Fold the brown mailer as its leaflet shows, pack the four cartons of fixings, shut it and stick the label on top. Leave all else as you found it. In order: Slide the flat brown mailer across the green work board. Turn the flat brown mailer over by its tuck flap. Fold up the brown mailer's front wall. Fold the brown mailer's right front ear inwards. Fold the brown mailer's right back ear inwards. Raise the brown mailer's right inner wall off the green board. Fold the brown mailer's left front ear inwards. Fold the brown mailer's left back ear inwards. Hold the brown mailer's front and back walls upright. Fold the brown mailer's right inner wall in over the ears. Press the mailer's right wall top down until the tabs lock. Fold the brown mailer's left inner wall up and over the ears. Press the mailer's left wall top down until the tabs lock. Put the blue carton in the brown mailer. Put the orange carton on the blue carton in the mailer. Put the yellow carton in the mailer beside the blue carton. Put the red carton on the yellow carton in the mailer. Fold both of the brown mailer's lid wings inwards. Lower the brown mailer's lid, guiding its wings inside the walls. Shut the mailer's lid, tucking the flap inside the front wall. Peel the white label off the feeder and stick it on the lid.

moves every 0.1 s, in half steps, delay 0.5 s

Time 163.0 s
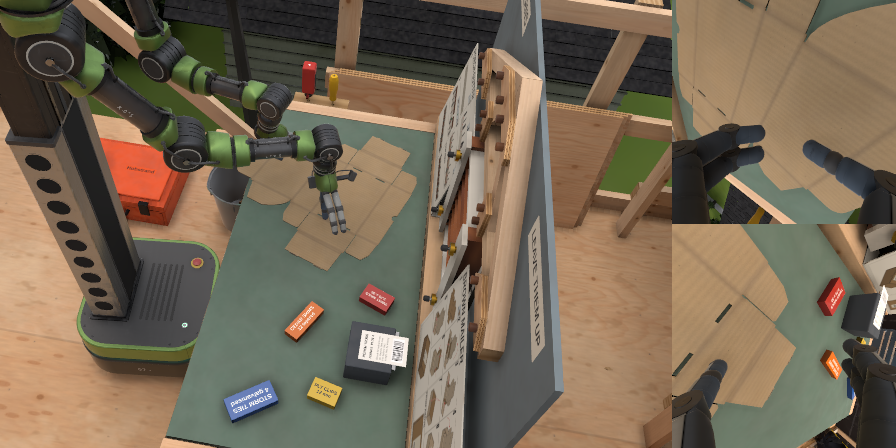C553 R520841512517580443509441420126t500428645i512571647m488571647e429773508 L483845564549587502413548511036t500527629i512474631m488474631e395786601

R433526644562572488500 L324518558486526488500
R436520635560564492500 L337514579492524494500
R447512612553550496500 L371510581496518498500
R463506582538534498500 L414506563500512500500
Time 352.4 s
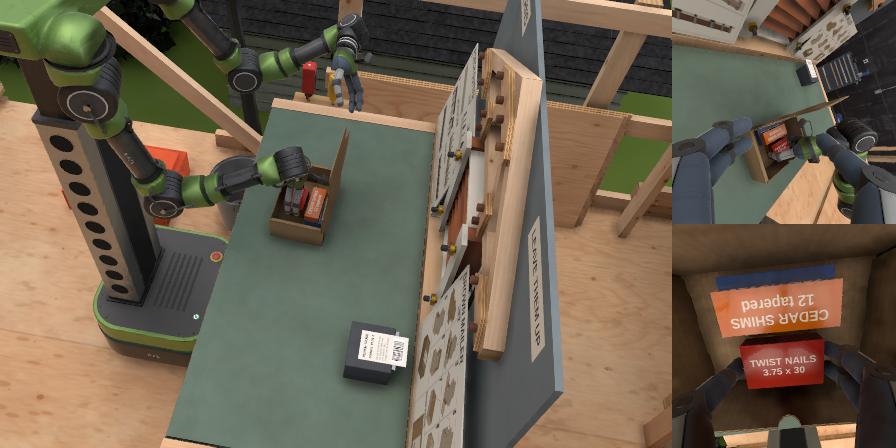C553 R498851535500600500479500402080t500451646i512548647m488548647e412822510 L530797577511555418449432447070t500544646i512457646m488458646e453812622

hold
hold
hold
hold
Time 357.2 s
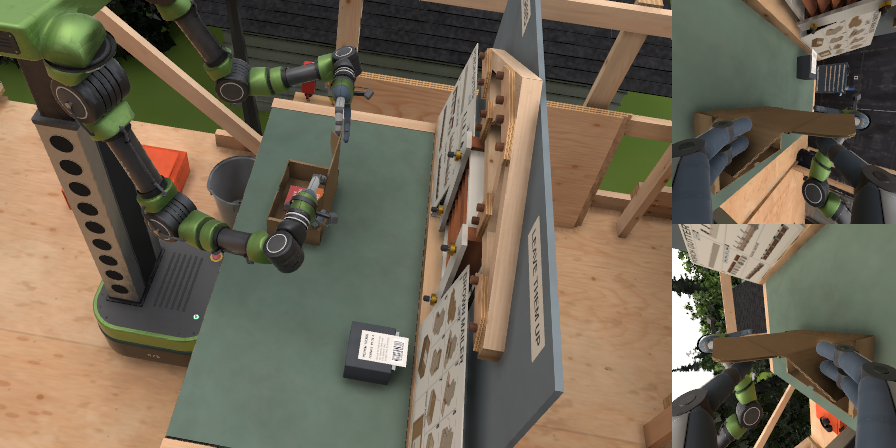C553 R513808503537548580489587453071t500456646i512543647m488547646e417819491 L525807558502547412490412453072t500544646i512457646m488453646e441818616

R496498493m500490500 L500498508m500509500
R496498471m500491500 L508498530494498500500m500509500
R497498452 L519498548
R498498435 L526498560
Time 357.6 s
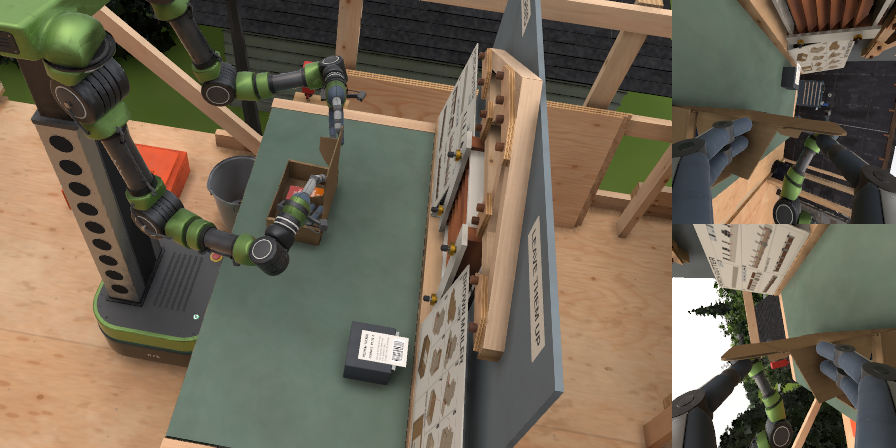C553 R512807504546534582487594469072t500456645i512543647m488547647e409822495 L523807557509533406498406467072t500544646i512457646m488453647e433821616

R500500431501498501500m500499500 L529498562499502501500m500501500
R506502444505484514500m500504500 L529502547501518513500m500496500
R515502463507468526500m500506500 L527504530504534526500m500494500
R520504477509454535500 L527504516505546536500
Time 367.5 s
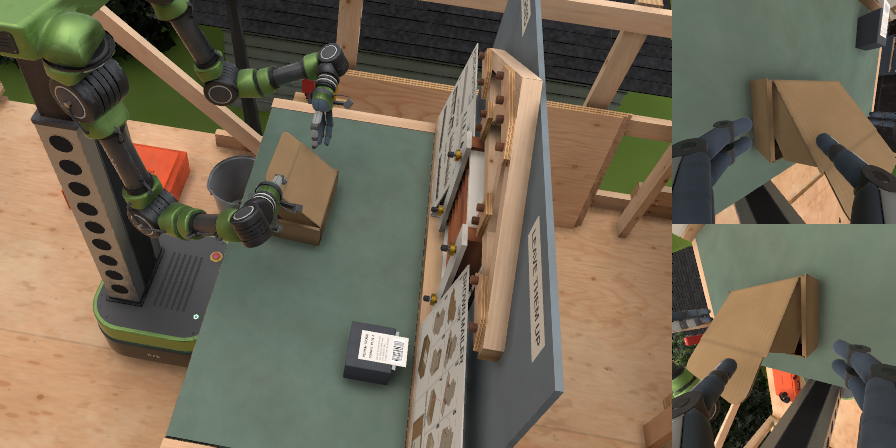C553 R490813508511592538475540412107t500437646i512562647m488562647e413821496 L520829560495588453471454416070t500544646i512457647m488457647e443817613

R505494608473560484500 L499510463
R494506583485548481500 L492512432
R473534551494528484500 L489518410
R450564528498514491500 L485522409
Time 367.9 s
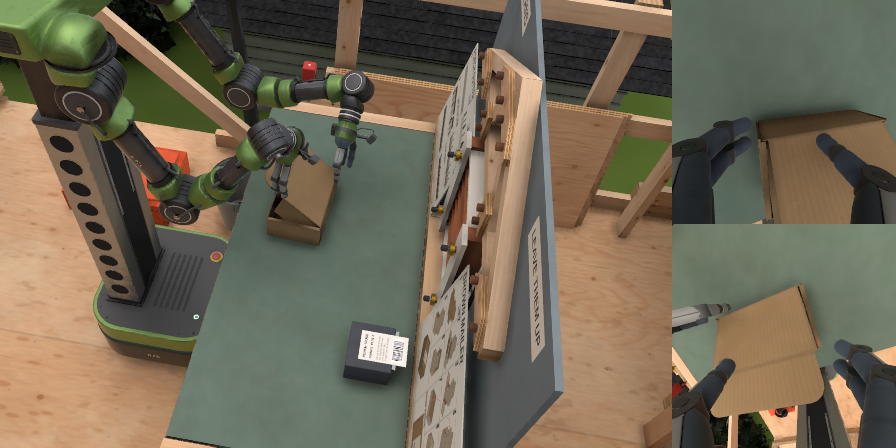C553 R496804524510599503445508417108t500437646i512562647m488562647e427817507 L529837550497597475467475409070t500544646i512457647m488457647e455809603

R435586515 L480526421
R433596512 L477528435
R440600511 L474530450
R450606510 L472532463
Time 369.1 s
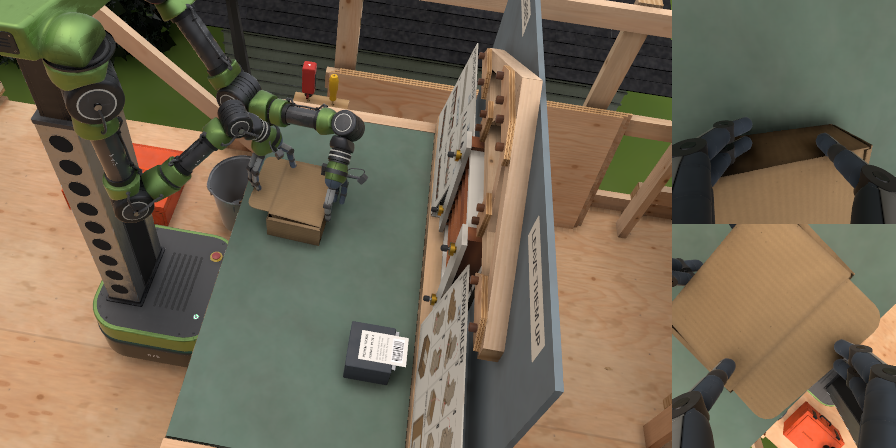C553 R480840543519598491422509438108t500437646i512562647m488562647e387825507 L523848526499597476467477409070t500544646i512457647m488457647e453809593

R528508486533500492500i500498501
R528506486526500493500
R525504489517500492500i500495502
R516502494507498493500
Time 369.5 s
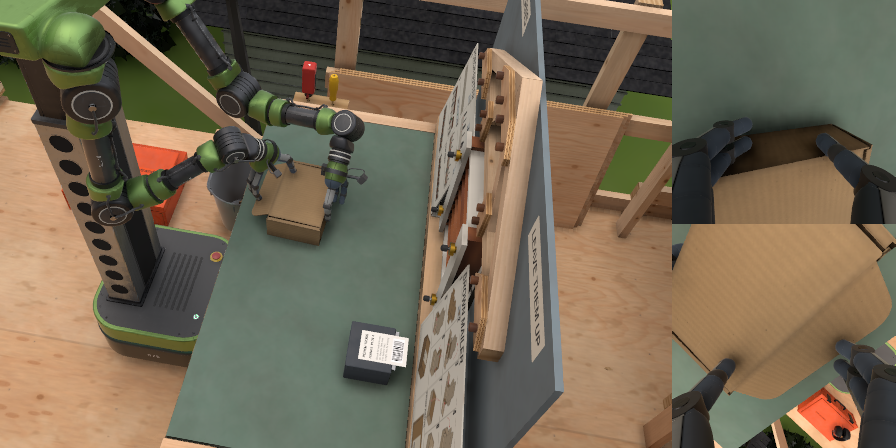C553 R483843541524596517423530443109t500437646i512564646m488562647e377825504 L523848526499597476467476409070t500544646i512457647m488457647e453809593

R487478506487496498500i500490503
R462444521467494502500i500488503
R462390529440494508500i500488503 L496498501500500500500
R474354528426498513500i500491502
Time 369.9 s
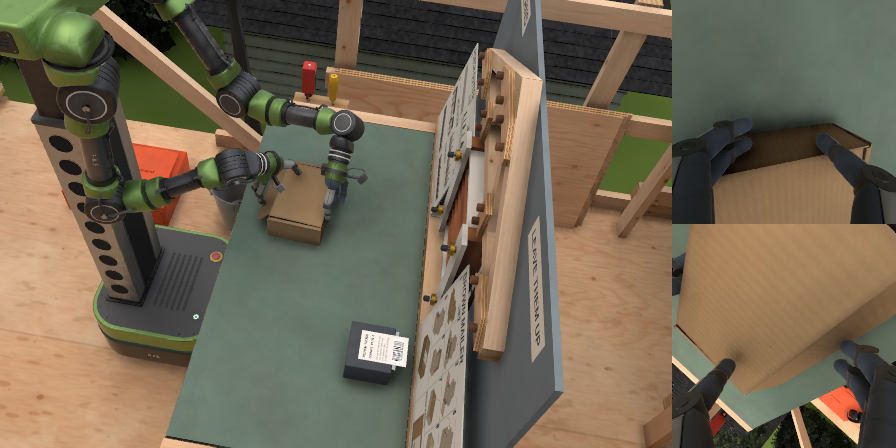C553 R486843540526592530423538449111t500437646i512568645m488562647e376825506 L523848526499597475467476408070t500544646i512457647m488457647e453809593

R488378519441502510500i500496501
R494428511468502507500i500500499 Lt500501500
R494474503i500505499
Ri500506499 L496498498
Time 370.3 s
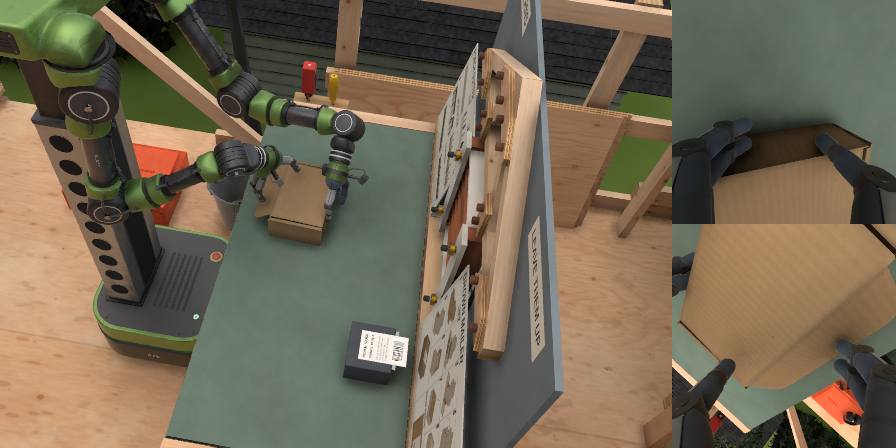C553 R482832542522597509423523440106t500437646i512558648m488562647e380825505 L524848526499597476468476408069t500543646i512457647m488457647e453809593

Ri500505499
hold
hold
R497498503 Lt500501499
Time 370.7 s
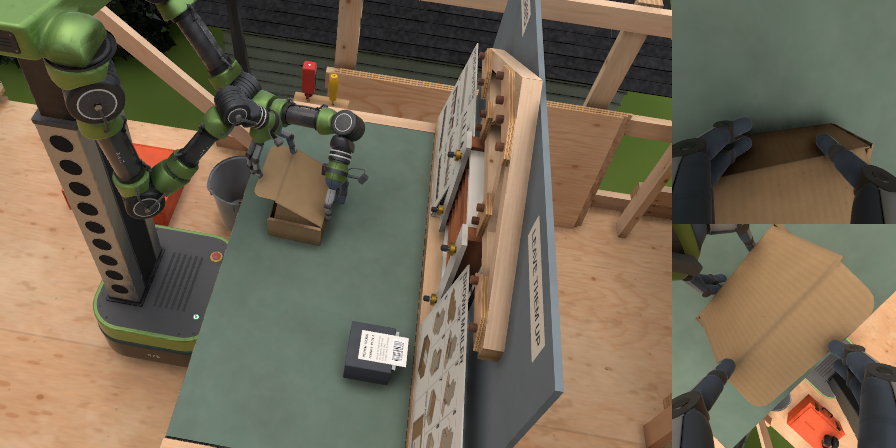C553 R481821543518598489422508438105t500437646i512557648m488562647e398825512 L524848526499597475468476408070t500544646i512457647m488457647e452809593

hold
hold
hold
R481502503507500496500
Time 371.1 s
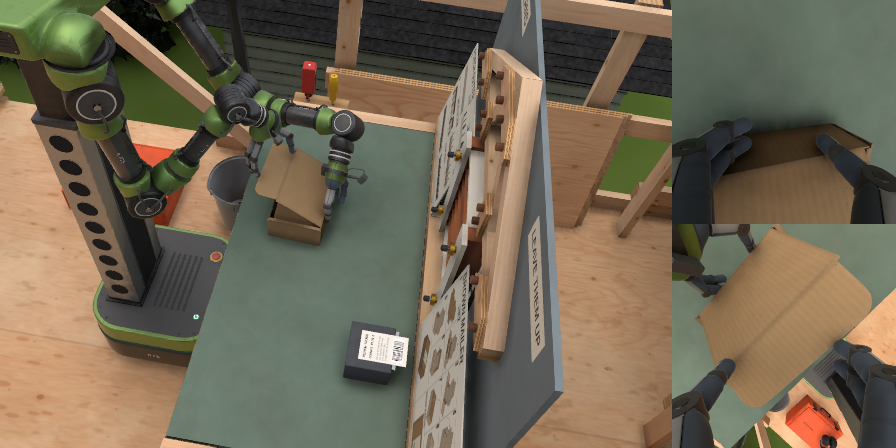C553 R481820543518598489422508437108t500437646i512562647m488562647e398825512 L523848526499597475468476408070t500544646i512457647m488457647e452809593

R469508504516500497500 L496498501
R469514501524500494500 Lt500500501
R482518495529500493500 L494498500
R502516490524500494500
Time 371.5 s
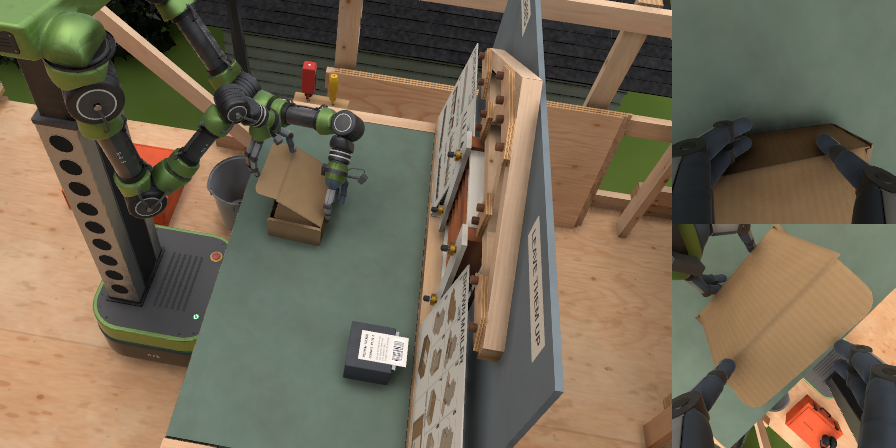C553 R481820543518598489422508437108t500437646i512562647m488562647e398825512 L523848526499597476468476408070t500544645i512457647m488457647e452809593

R518512490521500497500
R522510488523500496500t500500499
R521512487530500495500
R515512484536500492500
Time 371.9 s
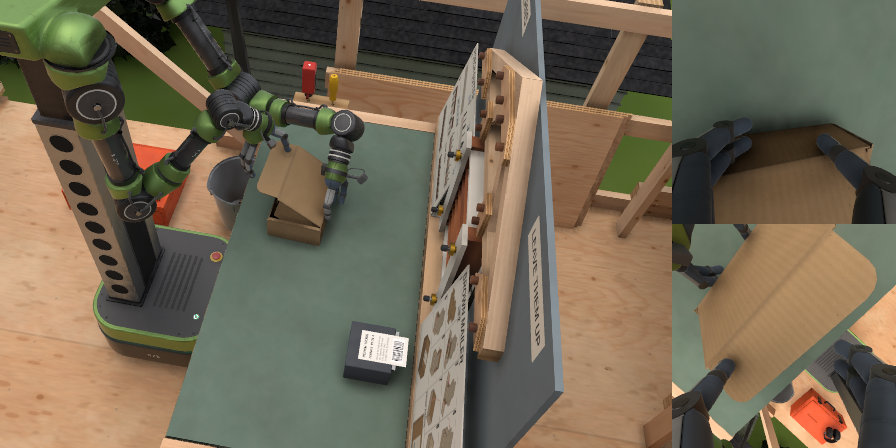C553 R477822544521598501423518439108t500437646i512562647m488562647e389825507 L523848526499597475468476408070t500545645i512457647m488457647e452809593

R515514484539500492500
R519524483536500492500t500500501
R528532483532500493500
R532530485521500497500
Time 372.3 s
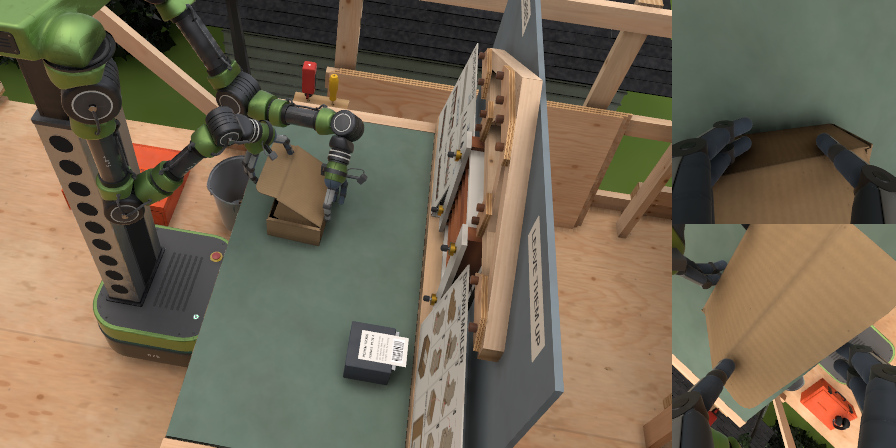C553 R481825542524595518424531443108t500437645i512562647m488562647e384825506 L523848526499597475468476408070t500544646i512457647m488457647e452809593

R537524488t500501500
R540518494499498501500
R540514497487498504500t500506502i500494502m500498501
R531514502478496506500t500511503i500492502m500495501
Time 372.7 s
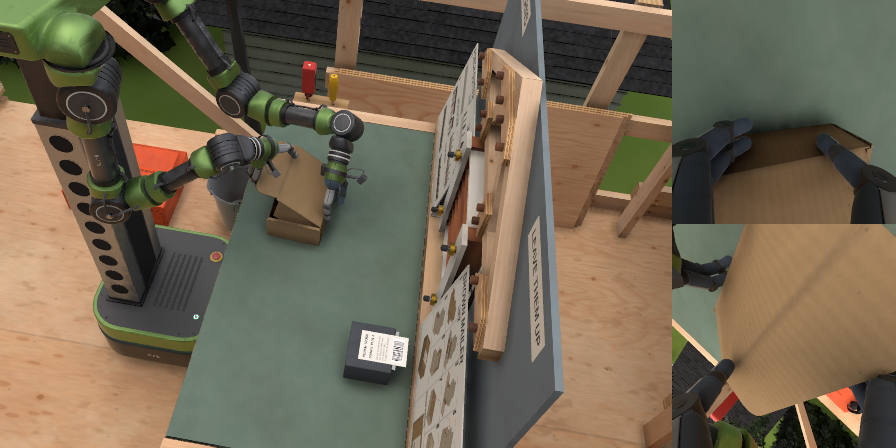C553 R484828539528589536425544450110t500436645i512563646m488562647e378825506 L523848526499597475468476408070t500544646i512457647m488457647e452809593

R522516507473496508500 Lt500501499
R515518511467494511500i500493502
R512520513465494512500
hold
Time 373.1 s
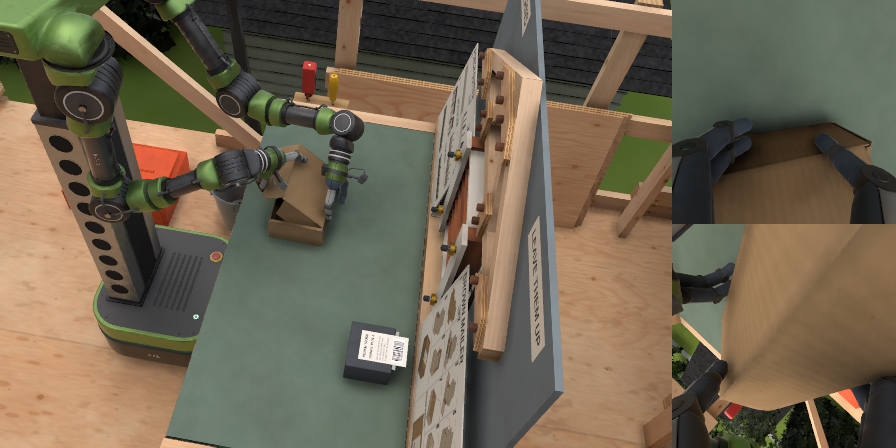C553 R490831538530587539425546454117t500430643i512566645m488562647e381825507 L524848526499597476469477408069t500543646i512457647m488457647e452809593

R504518510481492512500t500518505m500498500 Lt500503500
Rt500515504i500492502m500499500 Lt500503500
hold
R498510504t500513504m500501500
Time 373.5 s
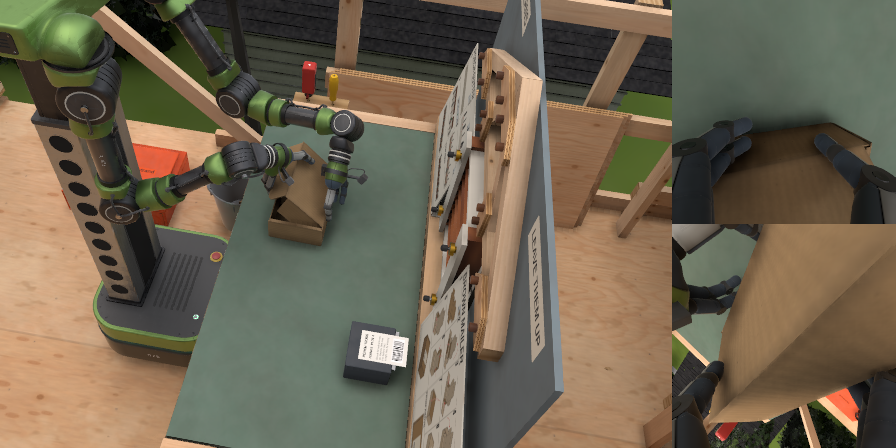C553 R493832538529593525423538448118t500427642i512566645m488558648e386825507 L523847525499597476469477408068t500542645i512457647m488457647e452809593

R500510503494492508500t500512504i500493502m500502500 Lt500503501
R503510497503480506500t500511504i500494502
R508508491511466501500
R509506489510460496500t500514504i500493502m500499500 Lt500503500
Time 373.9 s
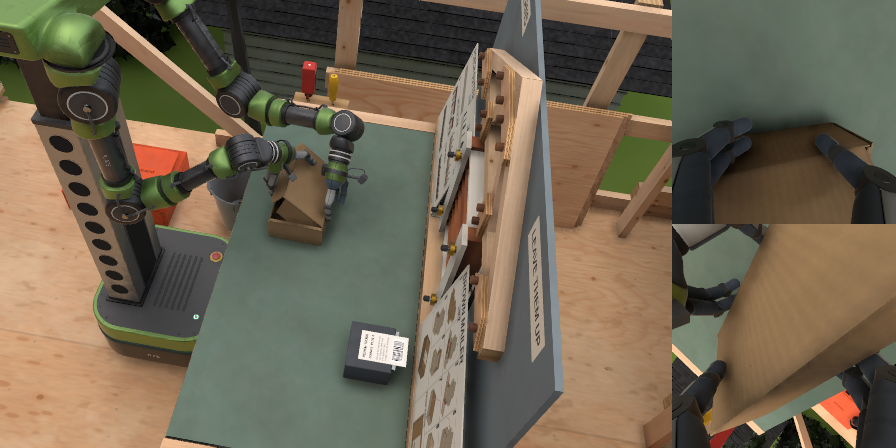C553 R494832538528593522423536447115t500429643i512566645m488557648e388825507 L523847526499597475468476408069t500543645i512457647m488457647e452809593

R509504492505460493500t500514503i500491502m500497500
R509504498496468496500t500514502
R505506503490476501500t500511502i500493501m500497500 Lt500501500
R503508506483488505500t500507501m500499500
R498510507477496507500t500504501i500496501m500501500
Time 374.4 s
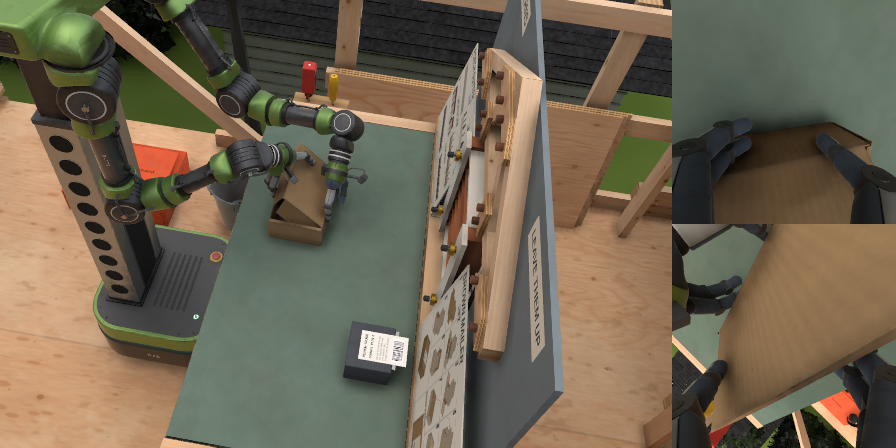C553 R495833538527591531429540442112t500432645i512564646m488558648e389825507 L523848526499597475468476408070t500544646i512457647m488457647e452809593

R495512510474502510500t500504501i500498501m500503500 Lt500501500
R495512512474506513500t500503501i500499500
Rt500503501i500499500m500503499
R498508507487502509500t500502501
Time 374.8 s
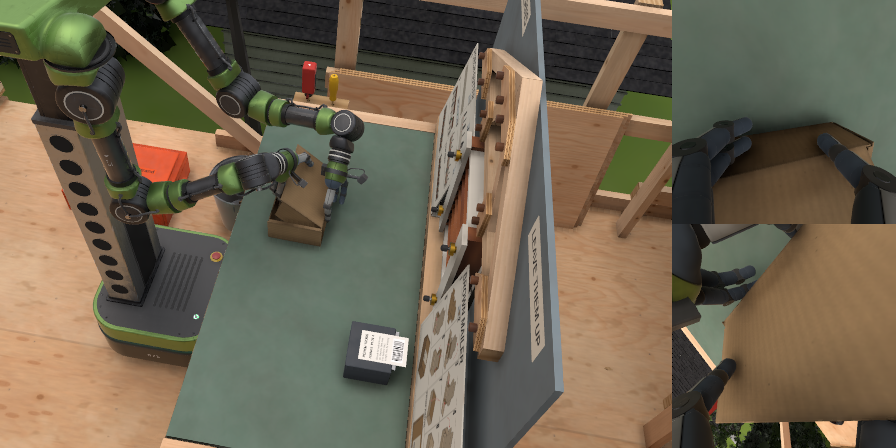C553 R496833537525590535440543432103t500438646i512560647m488555648e393825507 L523848526499597476468476408071t500545646i512457647m488457647e452809593

hold
R498506504t500502501m500502500 Lt500501499
hold
Rt500502501
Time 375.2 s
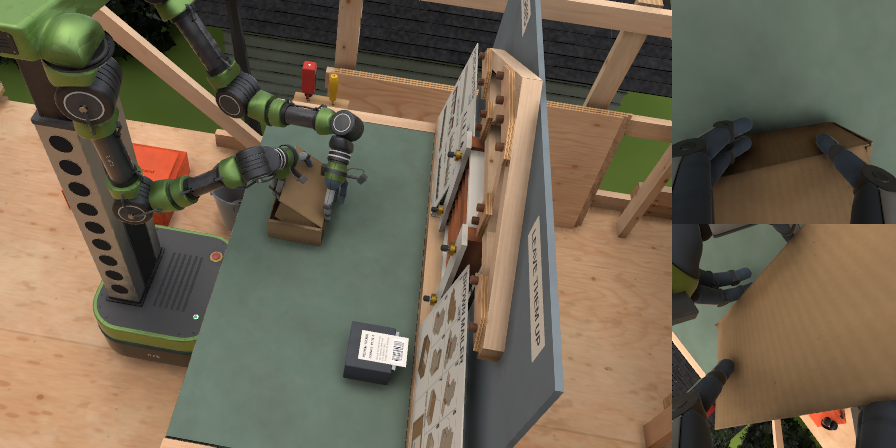C553 R495834538523594524436533430107t500436645i512562646m488558648e394825507 L523848526499597476468476408070t500544646i512457647m488457647e452809593

R495506507490506507500
R492506509485514511500
R491508511482518510500t500503501
R492506512481518509500t500505501i500496501m500498500 Lt500501501
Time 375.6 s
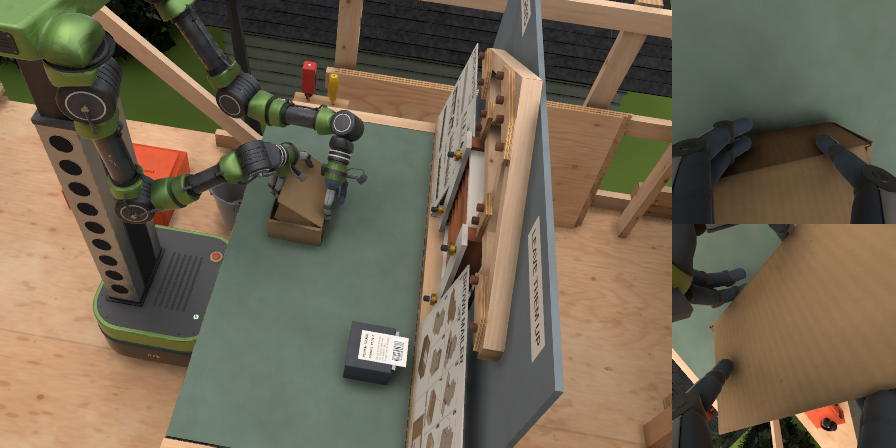C553 R495835538522595522435531431109t500435645i512563646m488560647e394825507 L523848526499597476468477408070t500544645i512457647m488457647e452809593

R491506511480518507500t500505501i500495501
R489508512480516507500t500505501
R487510512478512509500t500503501i500496501m500501500
R482514513475506511500t500499501i500501501m500504500
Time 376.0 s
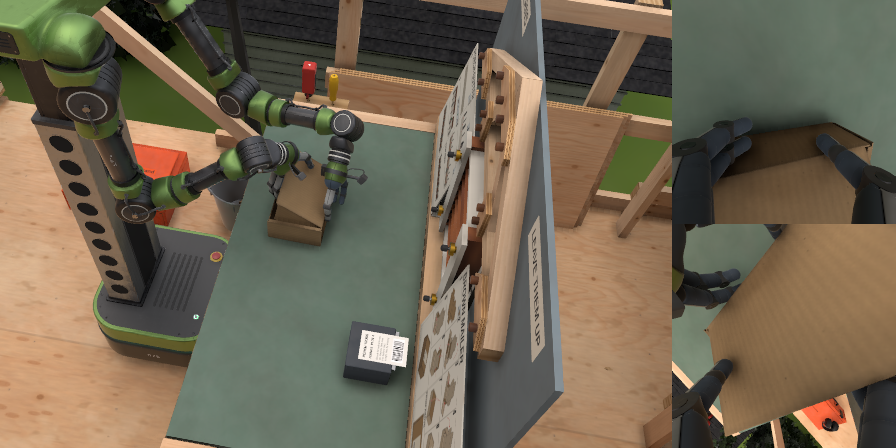C553 R495835538520597516430525434109t500435645i512563646m488561647e395825508 L523848526499597476468477408070t500544645i512457647m488457647e452809593

R478516514474502513500t500496500i500504500m500507500
R476518516475500511500
R479522513482500510500t500497500
R485524508488500508500t500498500
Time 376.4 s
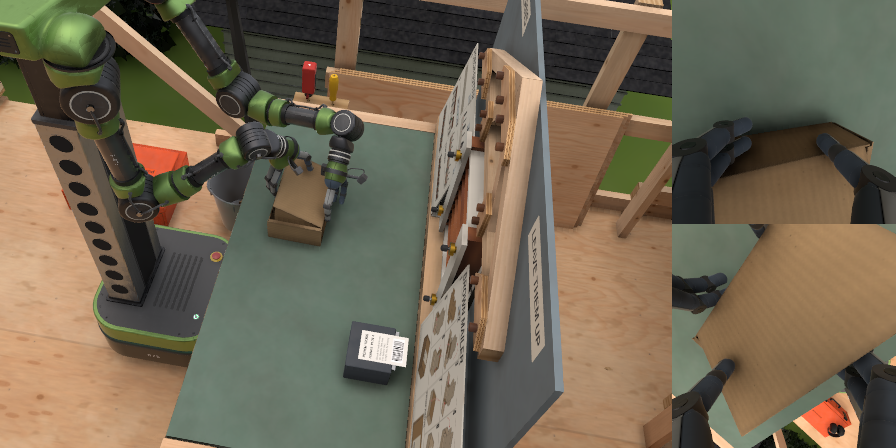C553 R493837540516599502422514439107t500437646i512562646m488560647e396825509 L523848526499597476468476408071t500545646i512457647m488457647e452809593

R490524504t500499500
R493512501 Lt500500499
R493478501t500501500
R491444502 Lt500500499
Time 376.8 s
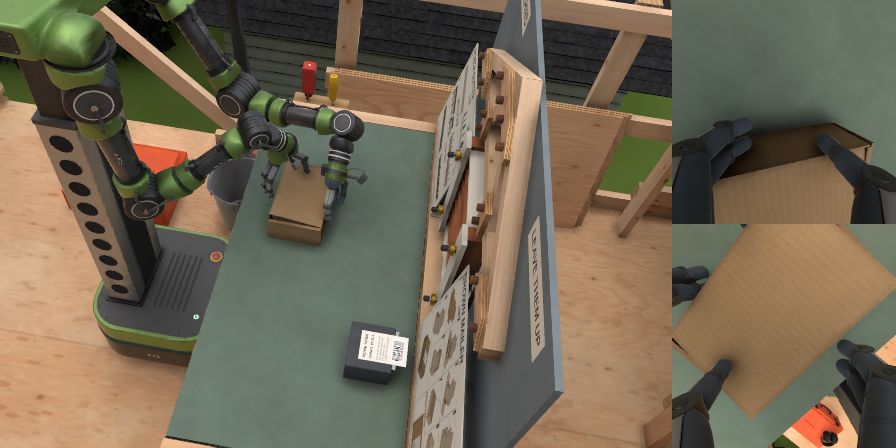C553 R489840542510599490421502439117t500432645i512566646m488566647e397825511 L523848526499597475468476408071t500545646i512457647m488457647e452809593

R493438504t500503501
hold
R496486501499500501500
Lt500500501
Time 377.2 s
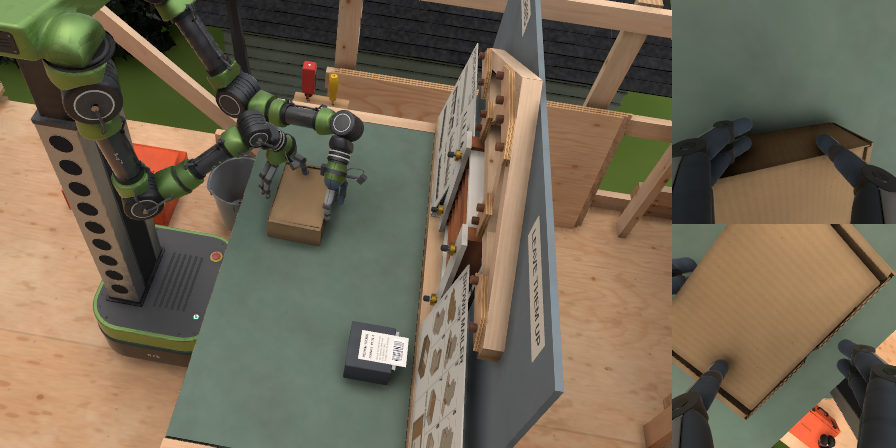C553 R488840542509599489421500439118t500431645i512566646m488566647e397825511 L523848526499597476468476408070t500544645i512457647m488457647e452809593

hold
R502498496499498501500t500504500i500495500m500497500 L500494503t500500501
R515498481490488498500t500511500i500487500m500489500 L508476509
R535496458479474495500 L516452518500498500500t500496500i500504500m500504500
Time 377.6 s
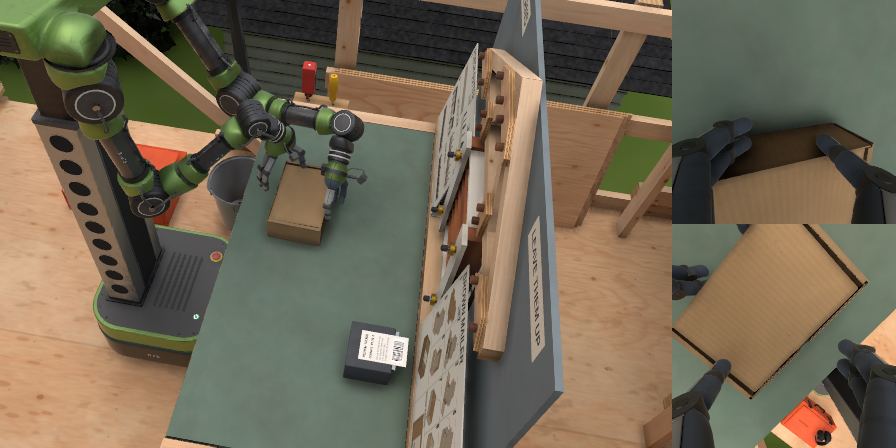C553 R488834542508599488421499438116t500433646i512566646m488566647e401824512 L523848526499597475468476408070t500544645i512457647m488457647e452809593

R561494427465454491500t500511499i500488500m500489499 L519416542499494501500t500495500i500505500m500505500
R583490404454438488500t500511499i500488500m500489499 L515390570497486503500m500505500
R598484391450428486500t500511500i500487500m500489500 L506376594496476501500t500495500i500505500m500505500
R602478387447424486500t500512500i500488500m500487500 L497374607493470501500t500495500i500505500m500505500
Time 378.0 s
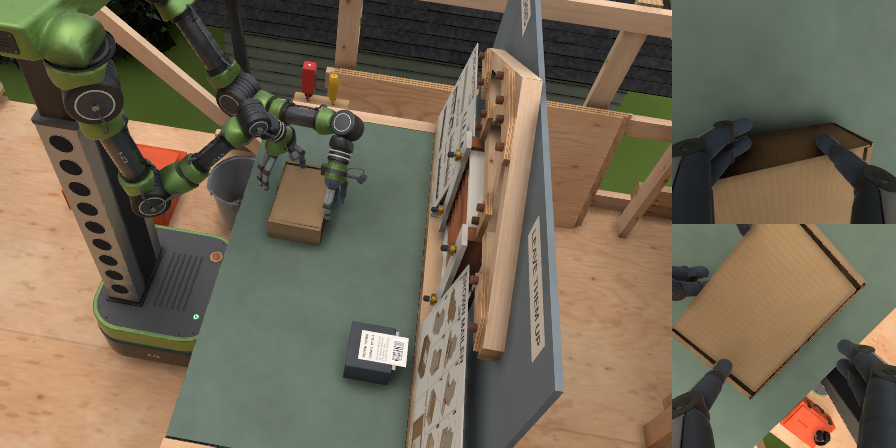C553 R489833541508599486423498437108t500437646i512561646m488563647e402824512 L523847526499597475468476408070t500544646i512457647m488457647e452809593

R602474387448420484500t500513500i500488500m500487500 L488378615491464502500t500495500i500505500m500505500
R602472387450416483500t500512500i500488500m500488500 L486380620491460502500t500495500i500505500m500505500
R601470391454414482500t500512500i500488500m500488500 L483390625491458502500t500495500i500505500m500505500
R596468395457412482500t500512500i500488500m500488500 L486400631490456504500t500494500i500506500m500505500
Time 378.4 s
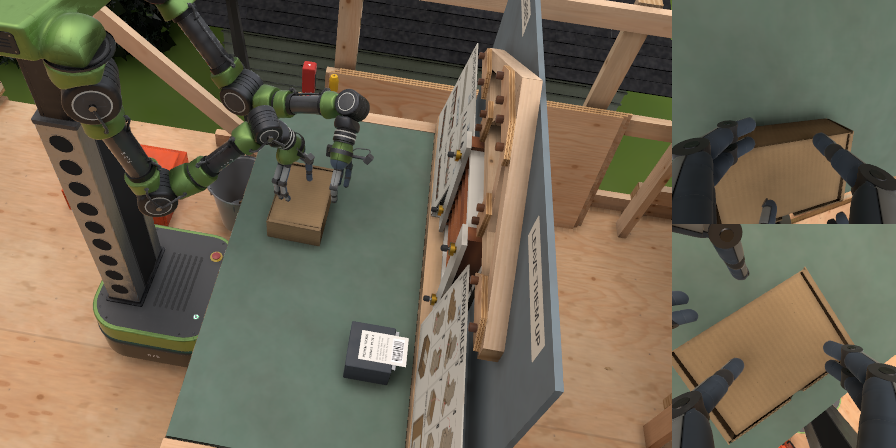C553 R502832526522592468446484417080t500451645i512546646m488549646e408823512 L527830536500597474475475407061t500540646i512462647m488462647e455809597

R589464399459410481500t500512500i500488500m500488500 L484416641489454502500t500494500i500506500m500505500
R580462404460410479500t500511500i500495500m500488500 L483432649487452504500t500494500i500506500m500505500
R570460408463410477500t500505500i500495500m500495500 L483458658486450502500t500494500i500506500m500505500
R559460410465408475500t500504500i500497500m500495500 L483480661484450501500t500494500i500506500m500505500
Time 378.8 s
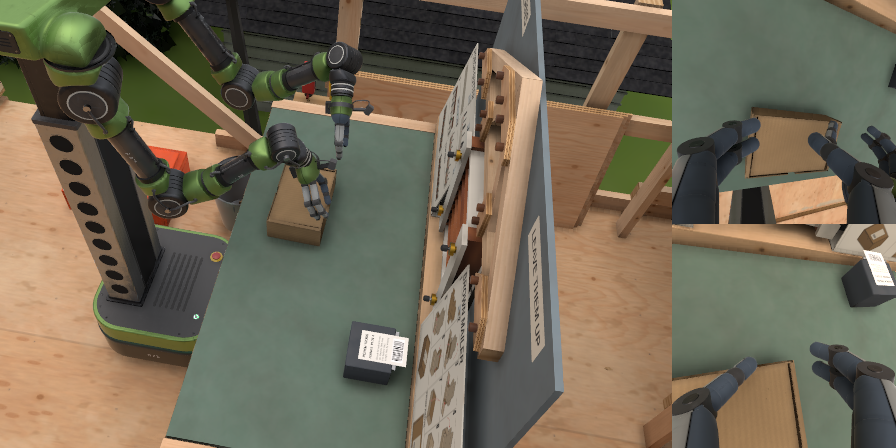C553 R521827506548578460488461409052t500465645i512533647m488535647e417821508 L525809557506595469497469405049t500534646i512468647m488467647e453811606

R546458413467408473500t500503499i500496499m500498499 L483508663486450499500t500494500i500506500m500505500
R533456414469408471500t500501500i500498500m500498500 L482524656486452499500t500494500i500506500m500505500
R519454416471410467500t500503499i500498499m500498499 L484532632489458499500t500494500i500506500m500505500
R505452415472410466500t500499500i500501500m500501500 L487530600493468498500t500494500i500506500m500505500
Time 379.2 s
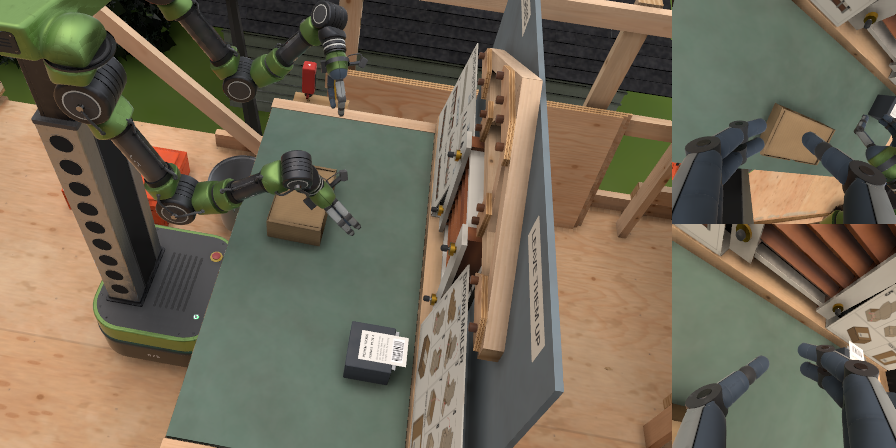C553 R538820487577561480531437429028t500477645i512523647m488522647e425817501 L523796586516592464527461412035t500526646i512475647m488473647e451813617

R488452414472412463500i500500501m500500501 L493520558497482500500t500494500i500506500m500505500
R475450412472412460500t500499501i500500501m500500501 L496508525t500494500i500506500m500505500
R461450411473414457500 L498502507t500494500i500506500m500505500
R452452414474416456500 Lt500494500i500506500m500505500
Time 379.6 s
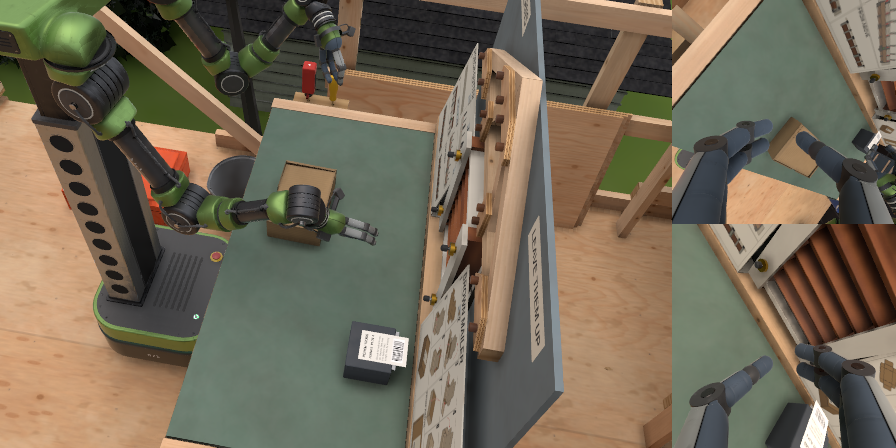C553 R544813475587547512548422460024t500479645i512520646m488520646e432812489 L521799609525589462548454425023t500520646i512481647m488478647e439818626

R450458426479428462500 Lt500494500i500506500m500505500
R455468444483444472500 Lt500494500i500506500m500505500
R468480467490466482500 Li500505500m500505500
Lm500505500
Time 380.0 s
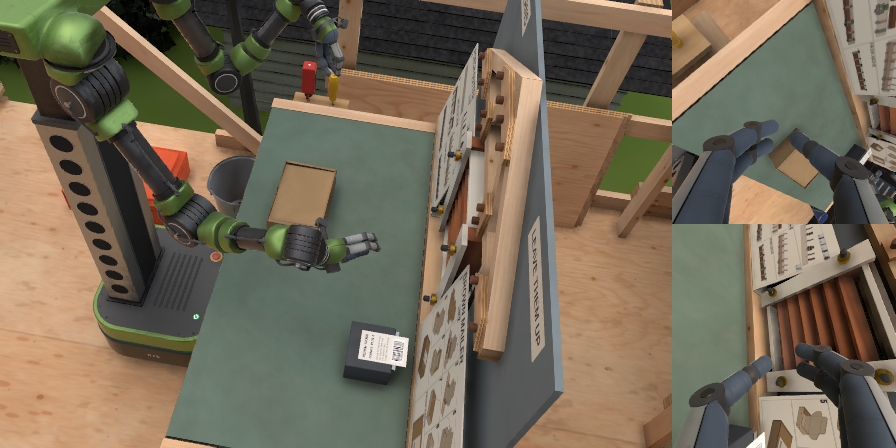C553 R541805460580533551539408499024t500479646i512520647m488520647e437805475 L520802616528588463553453430010t500513646i512488647m488484647e436819628

Lm500505500
Li500501499m500505500
R499498501 Lt500496498i500504498m500502499
Lt500493497i500506497m500503498
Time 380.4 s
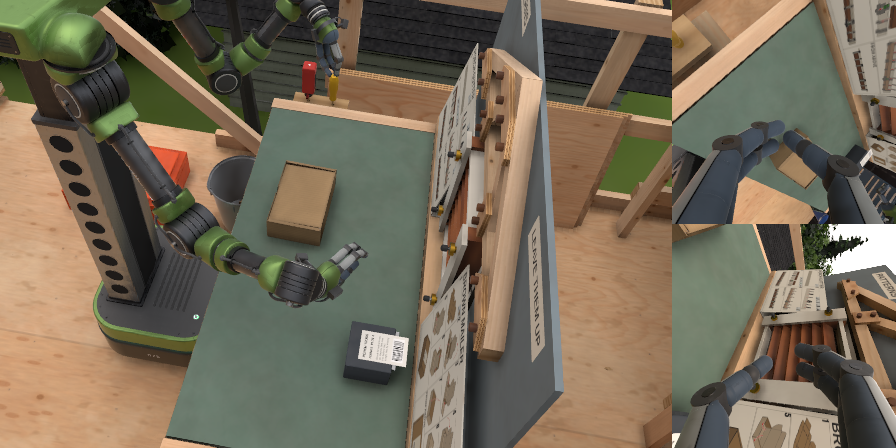C553 R533799449561526575517403520024t500479646i512520647m488520647e439797464 L520802616528588463553453429000t500506646i512494647m488490647e436819628

Lt500490494i500508496m500506496
R499498501 Lt500490495i500508496m500506497
L496498501t500495498i500505498m500502499
Lt500499500i500502499m500499500
hold
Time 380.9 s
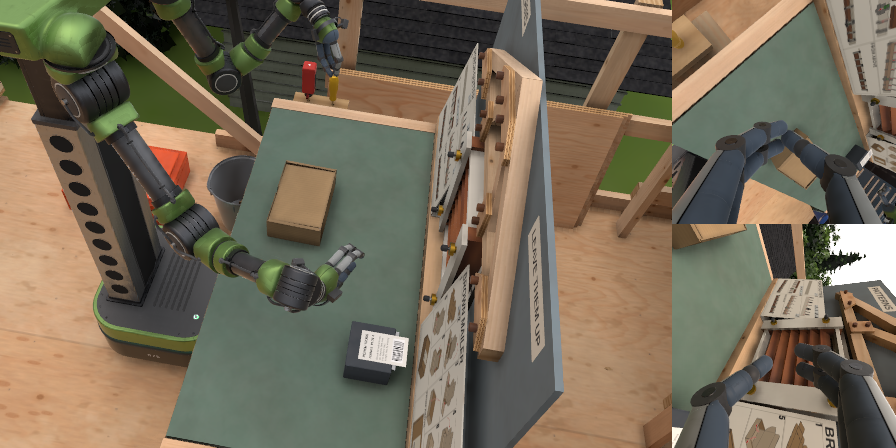C553 R532799449561526575516403520024t500479646i512520647m488520647e439797463 L520802616528588463553453429000t500503645i512496646m488495646e436819628

Lt500499499i500502499
Li500503499
Li500502499m500501500
R499502501 L499504501i500503499
R499512501e503512500 L499514501e500514500
R497530503e503530500 L499530501e500532500
R497548503e501546501 L497548503e499546499
R499558501e500552500 L499558501e496552498
R499558501e500552500 L499560501e495554497
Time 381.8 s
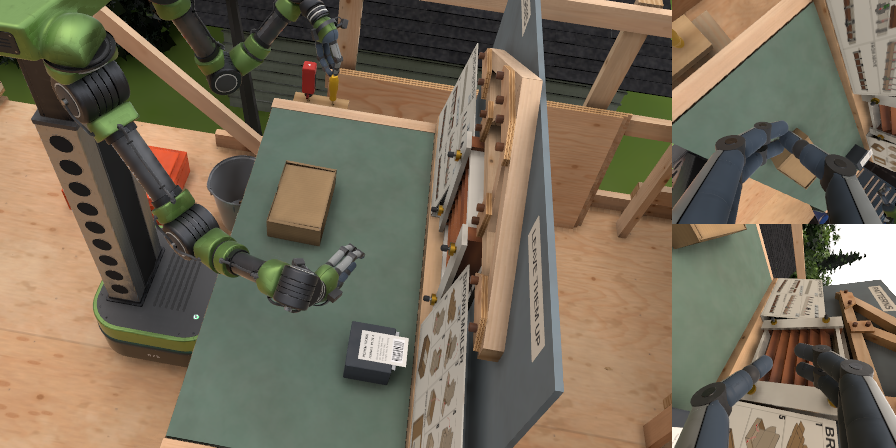C553 R533799449561526575516403520024t500479646i512520647m488520647e439797463 L520802616528588463553453429000t500504645i512496646m488494646e435819628

R497552500e501550499 L499554501e499552499
R496550501e501550499 L499550501e500552500
R496548501e503548500 L497548503e503550500
R499548501e503548500 L499548501e500550500
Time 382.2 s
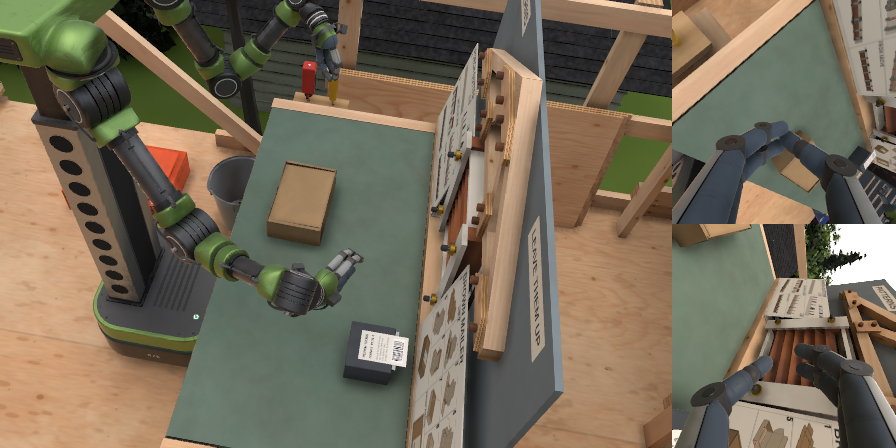C553 R533807449561526575516403520024t500479646i512520647m488520647e439803464 L520810616528588463553453429000t500504645i512496646m488494646e435826628

R499546501e503546500 L499548501e500550500
R499540501e504546499 L497540500e506548500
R499526501e506536497 L497526500e511538503
hold
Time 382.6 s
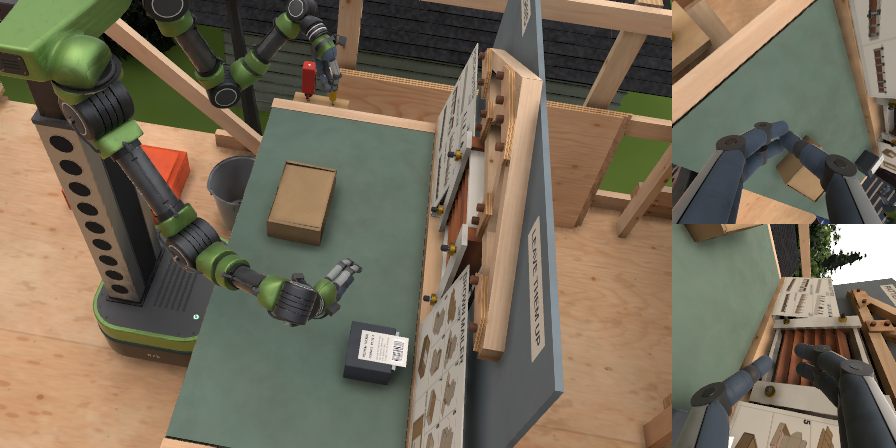C553 R532817449561526575516403520024t500479646i512520647m488520647e439813464 L520820616528588463553453429000t500504645i512496646m488494646e434835627

hold
hold
hold
hold
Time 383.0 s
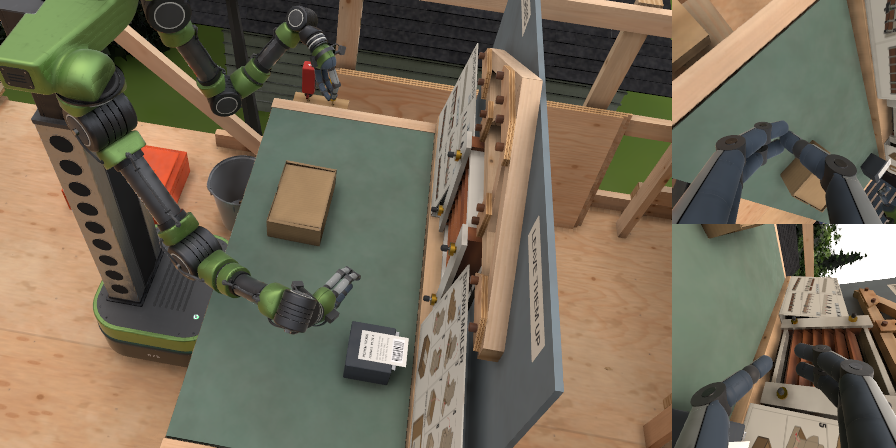C553 R533823449561526575516403520024t500479646i512520647m488520647e439821463 L520826616528588463553453429000t500504645i512496646m488494646e435843628

hold
B500497501
B499491504
B499482508
B498472511
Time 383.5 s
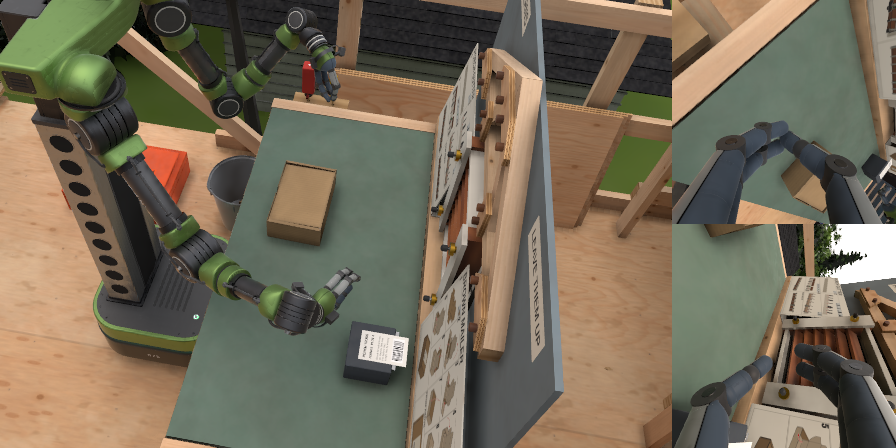C553 R533823449561526575516403520024t500479646i512520647m488520647e439822463 L520826616528588463553453429000t500504645i512496646m488494646e436844628

B498463515
B497456518
B497449521
B497444523
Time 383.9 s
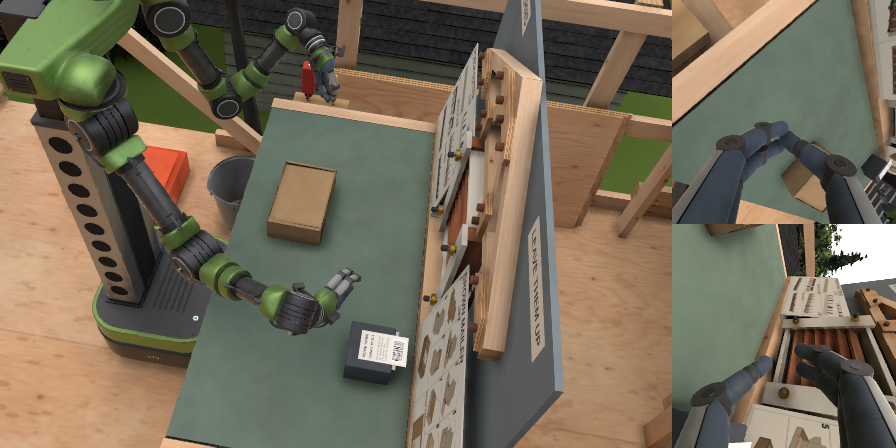C553 R533823448560526576516403521024t500479646i512520647m488520647e439822460 L519827615529588463554453430000t500504645i512496646m488494646e434844625

B497439525
B496436527
B496434528
B497433528
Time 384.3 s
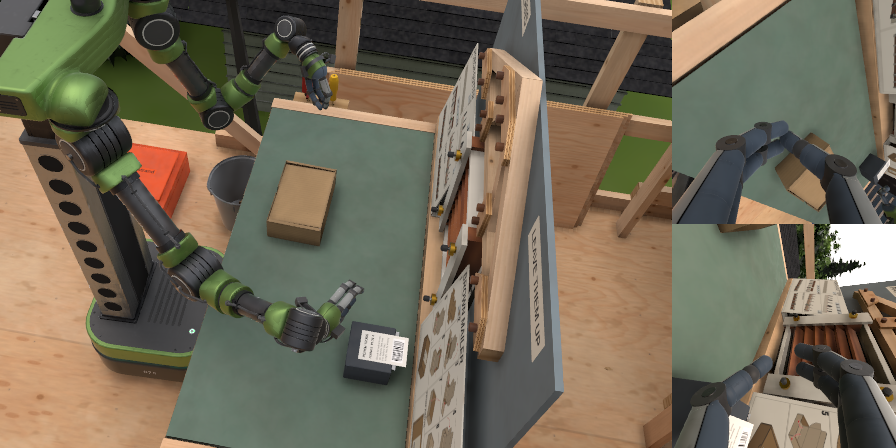C553 R536823436555526579515403521024t500479646i512520647m488520647e441822445 L511826602531588465558453434000t500504645i512496646m488494646e427844609

B497433527
B497434527
B497437526
B497442524
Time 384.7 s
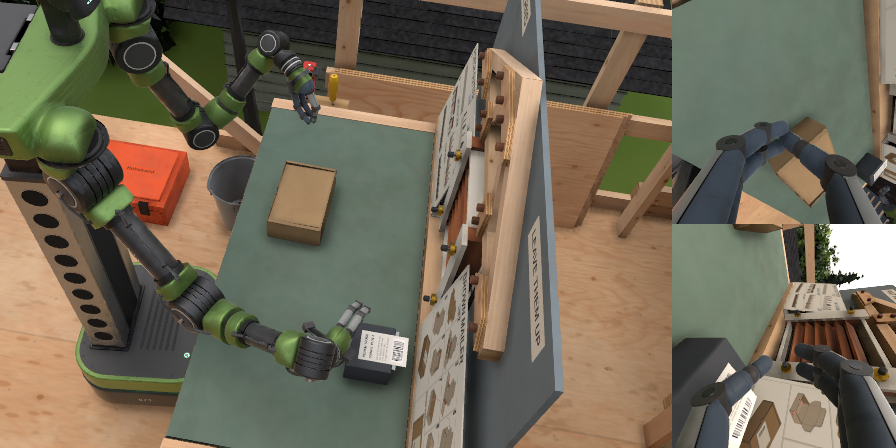C553 R540823424549526583513403522024t500479646i512520647m488520647e445822424 L503826587533588467563453438000t500504645i512496646m488494646e418844586

B497448522
B497454519
B497461516
B498469513
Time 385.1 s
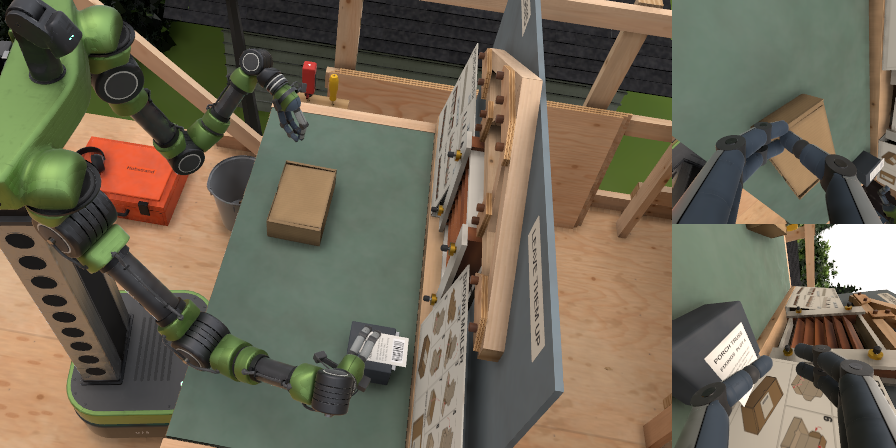C553 R546824409542526587511403523024t500479646i512520647m488520647e451822402 L495826569536588470568453443000t500504645i512496646m488494646e411844561

B499478510
B499487506
hold
hold
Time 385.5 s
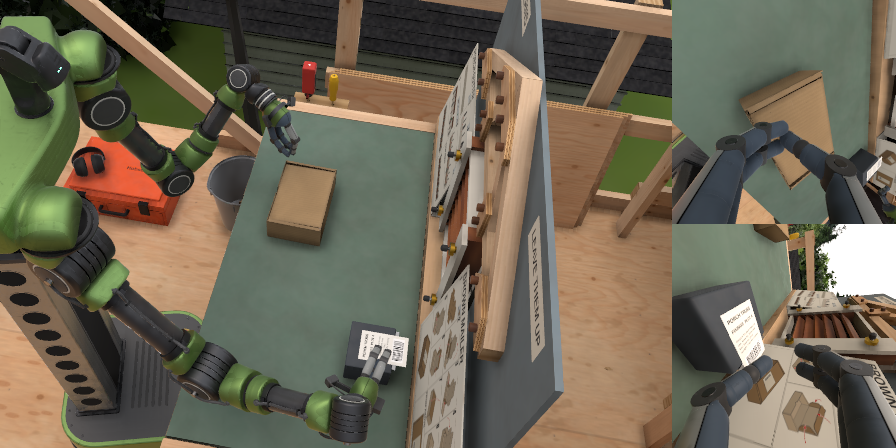C553 R550824399537526589510403524024t500479646i512520647m488520647e457822386 L491826556538588473571453447000t500504645i512496646m488494646e407844543

hold
hold
hold
R513514494500496500500
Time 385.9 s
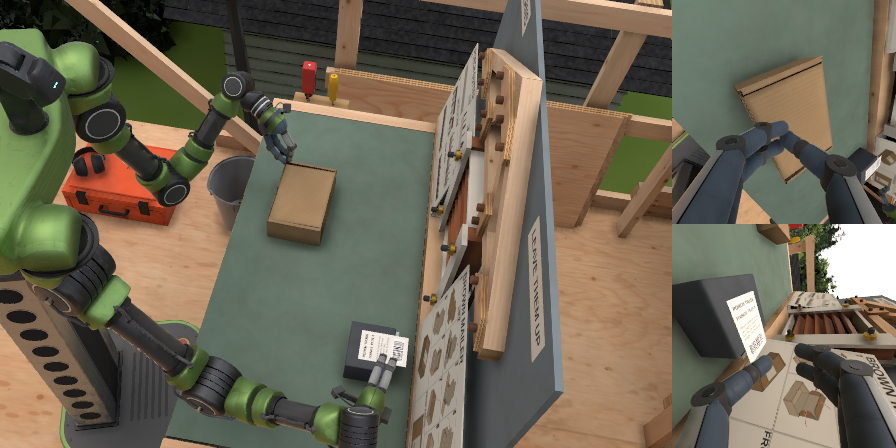C553 R552824396535526590509403524024t500479646i512520647m488520647e459822382 L490826551538589473572453449000t500504645i512496646m488494646e405844537

R529532493500490500500
R548562500500486500500
R555586510500484500500
R547588528500488500500
